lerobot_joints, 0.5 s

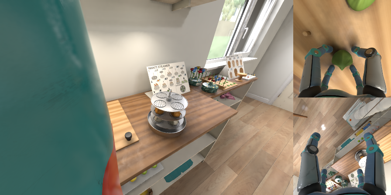R joints 92 33 -49 93 98 -115 -8, 412 -73 550, 0 0 -100, 0 100 0, 126, tips 0 -73 123, 72 0 123, 0 72 123, -72 0 123. L joints -55 39 9 98 -129 51 81, -30 553 25, -1 -1 -100, -24 97 0, 63, tips 0 38 123, 39 0 123, 0 -38 123, -38 0 123. Torso joints 655. Base. Head 60 32. Camera 120 78 471, 42 74 -53, 87 -50 0
{"right_j1.pos": 91.9, "right_j2.pos": 32.6, "right_j3.pos": -48.5, "right_j4.pos": 92.7, "right_j5.pos": 98.3, "right_j6.pos": -114.8, "right_j7.pos": -8.2, "right_grip.pos": 100, "right_thumb_x.pos": 0.0, "right_thumb_y.pos": -72.6, "right_thumb_z.pos": 123.2, "right_index_x.pos": 72.4, "right_index_y.pos": 0.0, "right_index_z.pos": 123.3, "right_middle_x.pos": 0.0, "right_middle_y.pos": 72.4, "right_middle_z.pos": 123.3, "right_ring_x.pos": -72.4, "right_ring_y.pos": 0.0, "right_ring_z.pos": 123.3, "left_j1.pos": -54.7, "left_j2.pos": 38.9, "left_j3.pos": 9.4, "left_j4.pos": 97.6, "left_j5.pos": -129.1, "left_j6.pos": 51.3, "left_j7.pos": 80.9, "left_grip.pos": 50, "left_thumb_x.pos": 0.0, "left_thumb_y.pos": 38.4, "left_thumb_z.pos": 123.0, "left_index_x.pos": 38.5, "left_index_y.pos": 0.0, "left_index_z.pos": 123.3, "left_middle_x.pos": 0.0, "left_middle_y.pos": -37.9, "left_middle_z.pos": 123.4, "left_ring_x.pos": -38.2, "left_ring_y.pos": 0.0, "left_ring_z.pos": 123.2, "t1.pos": 655.1, "forward.pos": 0.0, "left.pos": 0.0, "turn_left.pos": 0.0, "pan.pos": 60.0, "tilt.pos": 31.9}

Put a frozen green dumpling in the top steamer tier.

{"right_j1.pos": 91.9, "right_j2.pos": 32.5, "right_j3.pos": -48.5, "right_j4.pos": 92.7, "right_j5.pos": 98.3, "right_j6.pos": -114.8, "right_j7.pos": -8.2, "right_grip.pos": 100, "right_thumb_x.pos": 0.0, "right_thumb_y.pos": -72.5, "right_thumb_z.pos": 123.2, "right_index_x.pos": 72.3, "right_index_y.pos": 0.0, "right_index_z.pos": 123.3, "right_middle_x.pos": 0.0, "right_middle_y.pos": 72.3, "right_middle_z.pos": 123.3, "right_ring_x.pos": -72.3, "right_ring_y.pos": 0.0, "right_ring_z.pos": 123.3, "left_j1.pos": -54.6, "left_j2.pos": 38.9, "left_j3.pos": 9.3, "left_j4.pos": 97.4, "left_j5.pos": -129.2, "left_j6.pos": 51.2, "left_j7.pos": 80.9, "left_grip.pos": 39, "left_thumb_x.pos": 0.0, "left_thumb_y.pos": 30.7, "left_thumb_z.pos": 123.0, "left_index_x.pos": 31.3, "left_index_y.pos": 0.0, "left_index_z.pos": 123.3, "left_middle_x.pos": 0.0, "left_middle_y.pos": -29.1, "left_middle_z.pos": 123.5, "left_ring_x.pos": -30.9, "left_ring_y.pos": 0.0, "left_ring_z.pos": 123.3, "t1.pos": 655.1, "forward.pos": 0.3, "left.pos": 0.0, "turn_left.pos": 0.0, "pan.pos": 59.9, "tilt.pos": 31.9}
